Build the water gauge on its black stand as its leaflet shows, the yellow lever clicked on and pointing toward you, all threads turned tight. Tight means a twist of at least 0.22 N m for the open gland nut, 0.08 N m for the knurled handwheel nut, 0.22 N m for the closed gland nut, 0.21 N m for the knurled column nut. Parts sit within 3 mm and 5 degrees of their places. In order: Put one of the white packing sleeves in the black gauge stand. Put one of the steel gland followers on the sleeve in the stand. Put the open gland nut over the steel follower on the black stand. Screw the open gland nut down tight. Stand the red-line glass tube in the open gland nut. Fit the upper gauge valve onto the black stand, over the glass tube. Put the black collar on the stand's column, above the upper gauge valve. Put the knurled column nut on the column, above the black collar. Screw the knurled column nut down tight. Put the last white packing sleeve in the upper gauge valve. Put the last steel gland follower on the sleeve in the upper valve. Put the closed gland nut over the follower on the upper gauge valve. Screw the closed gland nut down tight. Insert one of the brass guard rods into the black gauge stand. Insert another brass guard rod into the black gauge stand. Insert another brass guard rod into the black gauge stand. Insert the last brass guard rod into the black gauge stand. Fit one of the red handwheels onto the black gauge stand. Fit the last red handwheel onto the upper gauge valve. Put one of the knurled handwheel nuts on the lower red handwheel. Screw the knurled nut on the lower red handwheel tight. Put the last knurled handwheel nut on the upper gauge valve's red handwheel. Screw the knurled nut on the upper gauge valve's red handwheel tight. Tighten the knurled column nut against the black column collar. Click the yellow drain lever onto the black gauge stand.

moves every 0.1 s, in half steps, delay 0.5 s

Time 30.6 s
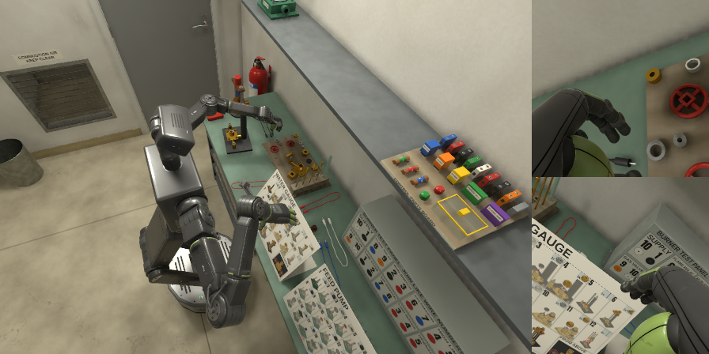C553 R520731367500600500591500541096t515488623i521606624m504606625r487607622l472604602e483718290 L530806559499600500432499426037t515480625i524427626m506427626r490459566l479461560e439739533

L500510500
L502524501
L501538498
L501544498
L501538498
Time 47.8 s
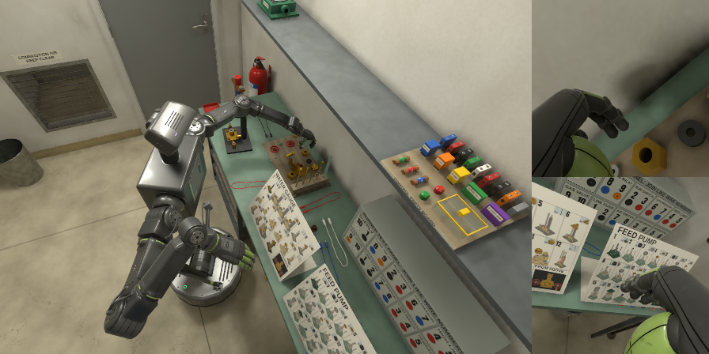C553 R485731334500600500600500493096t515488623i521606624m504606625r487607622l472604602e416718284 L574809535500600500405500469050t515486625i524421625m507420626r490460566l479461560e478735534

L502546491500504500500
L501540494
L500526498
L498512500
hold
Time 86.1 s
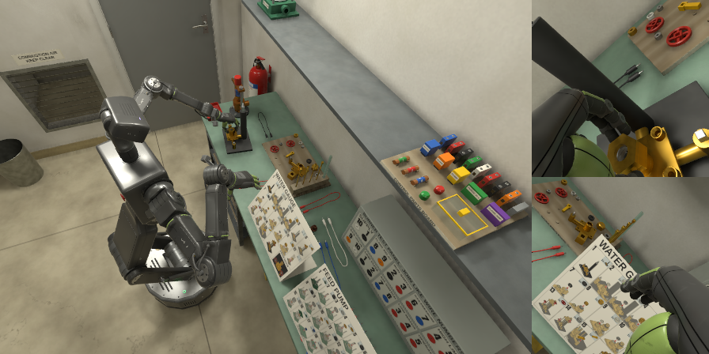C553 R487731400500600500578500563096t515488623i521606624m504606625r487607622l472604602e470718317 L461803559513599505407514465043t517483625i524424626m506426625r490458556l478458551e368718541

L497500498499468502500t500499500r500500502l500500502
L497500498500444500500
L498498499501432498500l500499501e518526497
L501496498501428498500
L502496497500426500500l500500501
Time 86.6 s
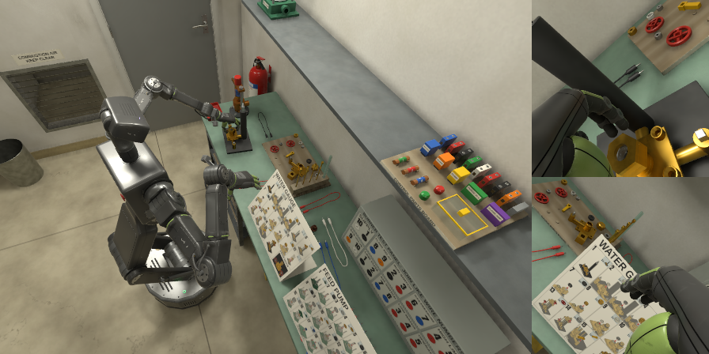C553 R487731400500600500578500563096t515488623i521606624m504606625r487607622l472604602e470718317 L461803559513599505408514465053t515487625i524419626m506419625r490460564l479462557e368719541

L501498498500424500500l500500501
L501498498502424501500
L499498497502428501500
L498498496500454500500
hold
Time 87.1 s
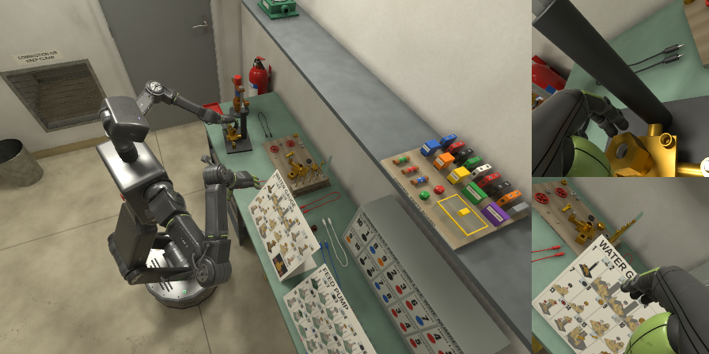C553 R487731400500600500578500563096t515488623i521606624m504606625r487607622l472604602e471718317 L461803559509599511441514421052t515487625i524419626m506419625r490460566l479461559e374726540

hold
hold
hold
hold
L499500502
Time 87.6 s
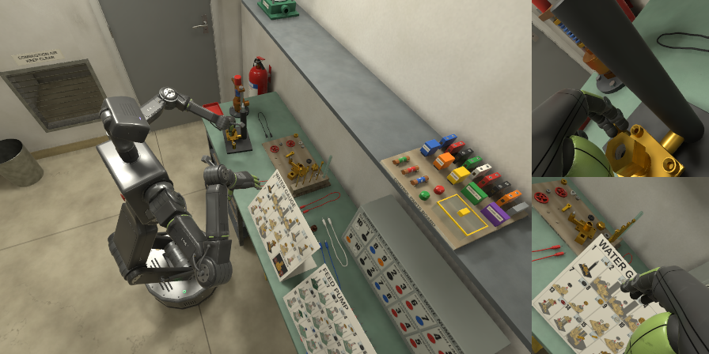C553 R487731400500600500578500563096t515488623i521606624m504606625r487607622l472604602e471718317 L461803559502599514493514401052t515487625i524419626m506419625r490460566l479461560e387729535

L498500503
hold
hold
hold
Lt500495500i500505500m500505500
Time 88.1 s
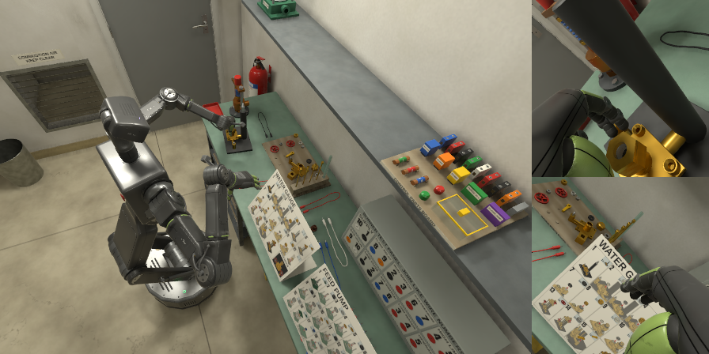C553 R487731400500600500578500563096t515488623i521606624m504606625r487607622l472604602e471718317 L461803559501599514492514401052t515487625i524419626m506419625r490460566l479461560e387729535

hold
Lt500495500i500505500m500505500
Lt500496500i500506500m500505500
Lt500496500i500506500m500505500
Lt500496500i500506500m500505500
Lt500499500i500506500m500505500
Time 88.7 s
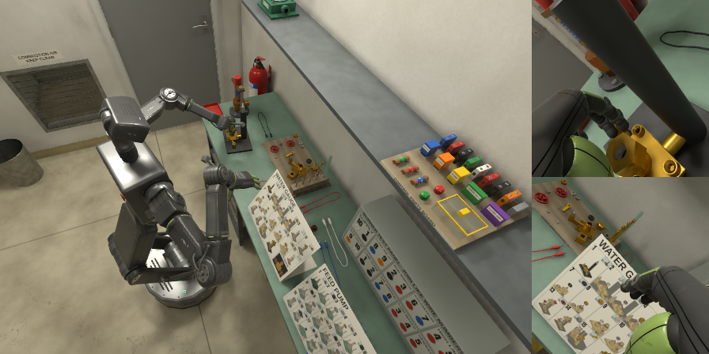C553 R487731400500600500578500563096t515488623i521606624m504606625r487607622l472604602e471718317 L461803560501599514492514401046t515484625i524423626m506423625r490460566l479461560e387729535

Lt500501500i500502500m500505500
Lt500488497i499507498m500505498l500500499
Lt502474493i498512496m499509496r500500497l501500498
Lt503463487i497518494m499514493l501500497
Lt503466488m499515494
Lt503466488r500500497l501499497
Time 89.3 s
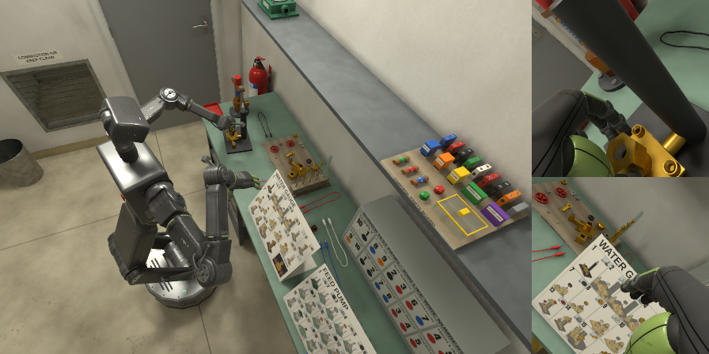C553 R487731400500600500578500563096t515488623i521606624m504606625r487607622l472604602e471718317 L461803560501599514492514401036t515481625i524430626m506430626r490460566l479461560e387729535

Li498519495
Lr500500497l500500498
Lr500500497l500500498
L497498501
Li498519494r500499497l500499498
hold
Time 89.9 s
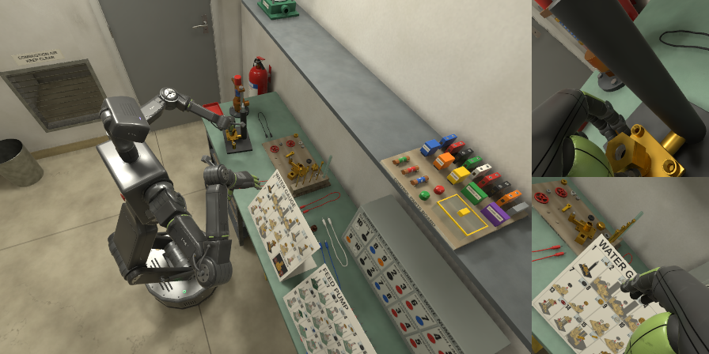C553 R487731400500600500578500563096t515488623i521606624m504606625r487607622l472604602e471718317 L461804560501599514492514401032t515478624i523430625m506430625r490460561l479460555e387729535

L494498501
Lr499499499l500499499
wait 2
L494498501500538500500r500499499l500499499
L494498501500570500500
L494498501500554500500
Lt497467488m500513495r500499500
Lt494467489
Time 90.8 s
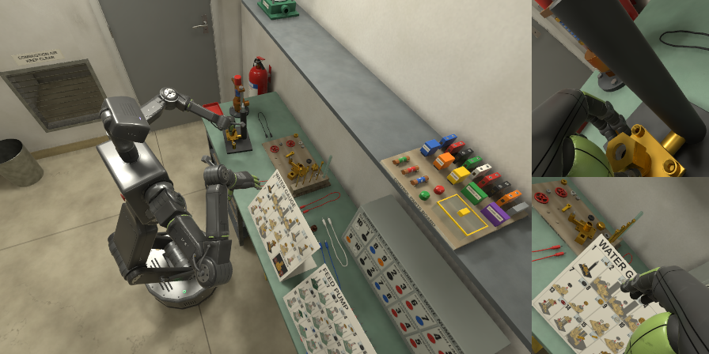C553 R487731400500600500578500563096t515488623i521606624m504606625r487607622l472604602e471718317 L461804560502599514492514401032t515478624i524430626m506431625r490458557l478459552e387729535

L499498497
L498498499502504501500t493467488
L494498501500512500500
L494498501500522500500
L494498501501526498500t493468489
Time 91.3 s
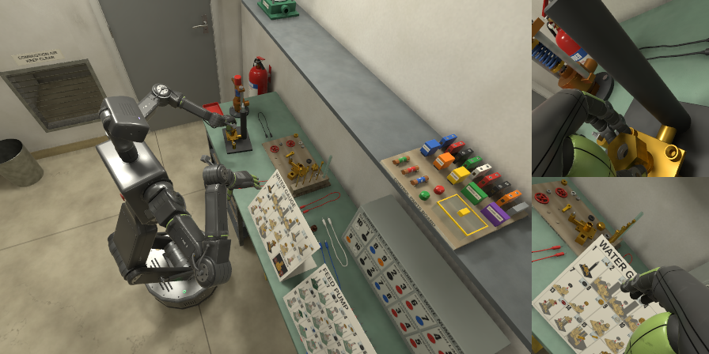C553 R487731400500600500578500563096t515488623i521606624m504606625r487607622l472604602e471718317 L461804560506599512460514409031t522477624i524430626m505433624r490457556l478458551e377727539

L493498503501524498500
L493498503500516500500t491469489i498517495m501514494
hold
L495498504
hold
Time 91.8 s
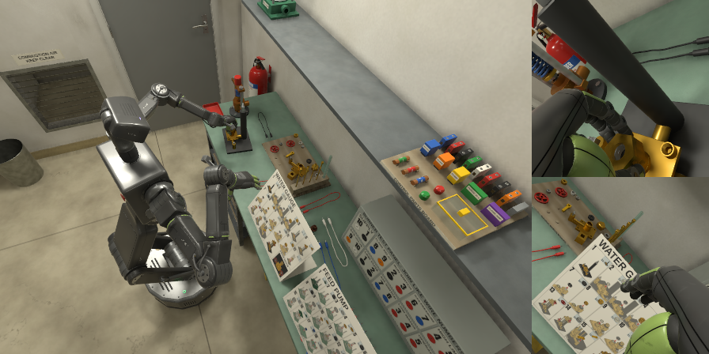C553 R487731400500600500578500563096t515488623i521606624m504606625r487607622l472604602e471718317 L461804559507599512449514415029t520476624i524432625m504432625r490457556l478458551e374727540

Lt489469488i497516495m502515494
L495498504503510499500
L495498504503518499500
L492496505500520500500
L494496506500518500500t488469488i498515495
L494498506500512500500
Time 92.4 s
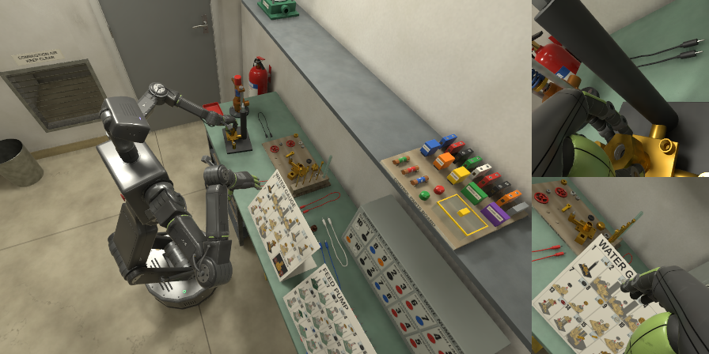C553 R487731400500600500578500563096t515488623i521606624m504606625r487607622l472604602e471718317 L461804559508599511443513419028t520476624i525433625m505431625r490457556l478458551e373727540

hold
hold
Lt494477493i498511497m500512496
Lt496492498i499504499m500504499
Lt500501500i500499500m500499500
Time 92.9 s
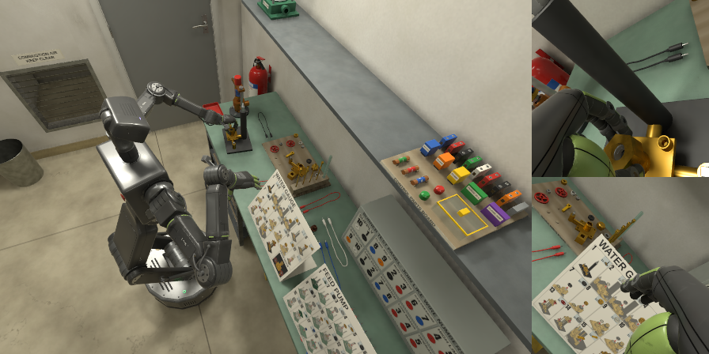C553 R487731400500600500578500563096t515488623i521606624m504606625r487607622l472604602e471718317 L461804559509599509433513427029t520476624i525433625m506431625r490457556l478458551e370726541

Lt499503500i500497500m500497500
L493498503503502499500t498505500i500495500m500495500
Lt495511500i499487500m500488500r500501502l500502504
L497498501t494511500i499487500m500491500r500502506l500501503
Lt495507500i499492500m500495500r500501504l501502506
Lt498501500i499499500r500501503l500500503
Lt499498500r500500502l500500503
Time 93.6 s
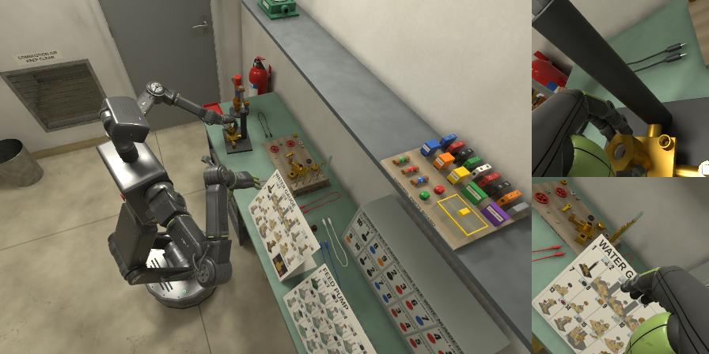C553 R487731400500600500578500563096t515488623i521606624m504606625r487607622l472604602e471718317 L461804559509599510432514428034t521479624i525430625m506429625r490457556l478458551e369726541

L498496499l500500502
L497488501r500500502
L497478501t500499500r500500502
L498466499r500500502l501500501
L498460499r500500502
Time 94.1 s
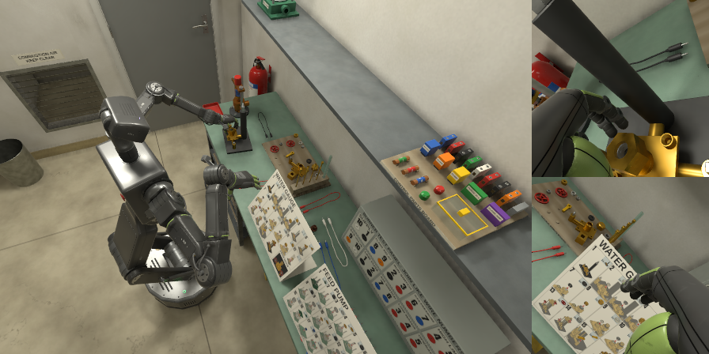C553 R487731400500600500578500563096t515488623i521606624m504606625r487607622l472604602e471718317 L461804560510599511432514428054t515489624i524419625m506420625r490459561l478460556e369726541

L498466499
L498476499r500501501l500501501
L498486499r500501501
hold
hold
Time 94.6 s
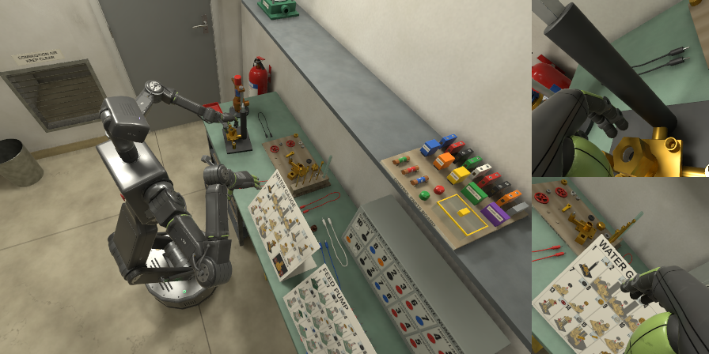C553 R487731400500600500578500563096t515488623i521606624m504606625r487607622l472604602e471718317 L461798560510599511432514428052t515487624i524419625m506420625r490459564l479460558e368723541

hold
L484484495t500488500i500512500m500512500e490484501
L471466489
L460446484t500497500i500501500m500501500
L456432479497500501500t501487497i499506498m500505498r500500498l500500498
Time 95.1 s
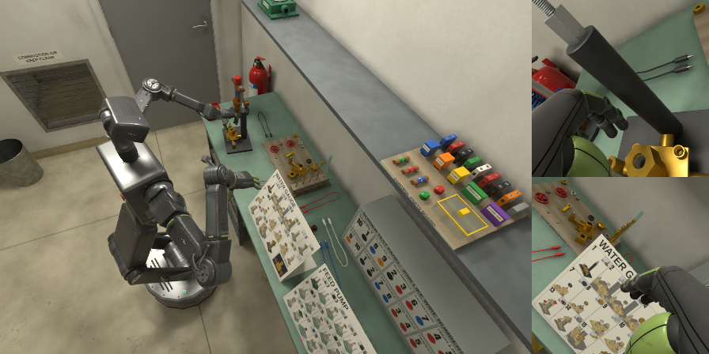C553 R487731400500600500578500563096t515488623i521606624m504606625r487607622l472604602e471718317 L461794560510599511432514428052t515487624i524419625m506420625r490460566l479461560e367721541

L465420485t500499499i500503499m500502499r499500500l501500500
L478416490t501486497i499511498m500511498r500499499l500500499
L489414495500500500500t502479493i499513497m500513496r500500497l501499498
L497414498t500499500i500499500m500500501r500500501l500500501
L498430499t500492499i500503500m500503500r500500499l500500499
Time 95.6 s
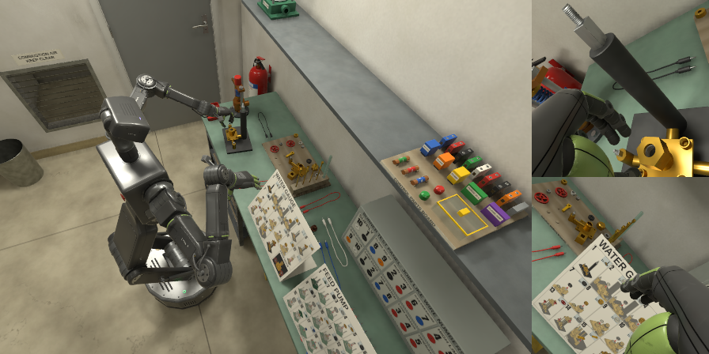C553 R487731400500600500578500563096t515488623i521606624m504606625r487607622l472604602e471718317 L453784557510599510432514428035t515477624i524427625m506427625r490460566l479461559e358715542

L498452499t498516505i501492503m500492503r500500502l500500502
L497474501t499511503r500500501l500500501
Lr500500502
hold
Li500499500
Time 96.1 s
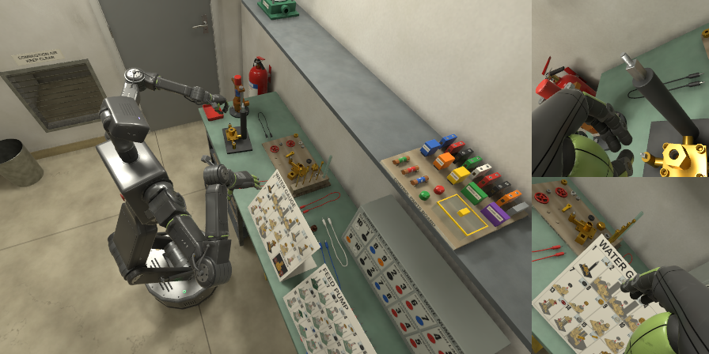C553 R487731400500600500578500563096t515488623i521606624m504606625r487607622l472604602e471718317 L451762555510599510432514428012t516464621i523436624m506436624r490460565l479461559e352707541

hold
hold
L499498497
hold
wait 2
B502496495
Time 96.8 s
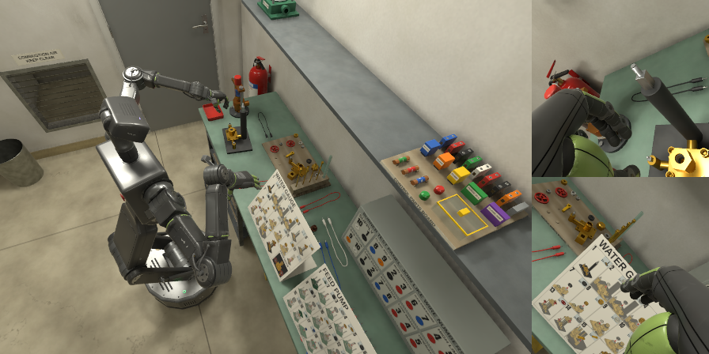C553 R487731400500600500578500563096t515488623i521606624m504606625r487607622l472604602e471718317 L450759555510599510432514428028t515475624i524432626m506432625r490460566l478461560e352706540

B507486482
B513473464
B519462449
B521456442
B521457443
B518463451
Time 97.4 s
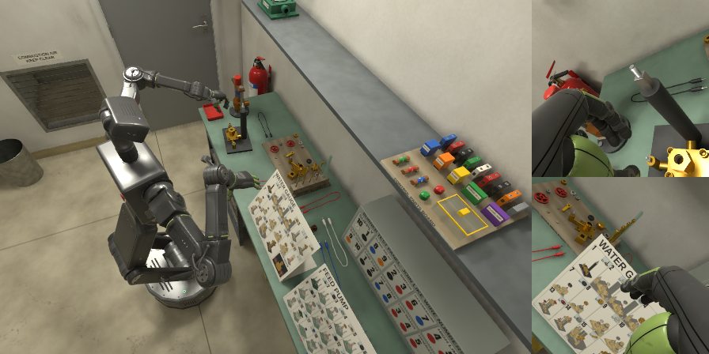C553 R487731399501600500579500562096t515488623i521606624m504606625r487607622l472604602e471717314 L453759554510599510431514429028t515475624i524432626m506432625r490460566l478461560e357706540

B512475466
B505489484
B505493488
B513486476
B523474458
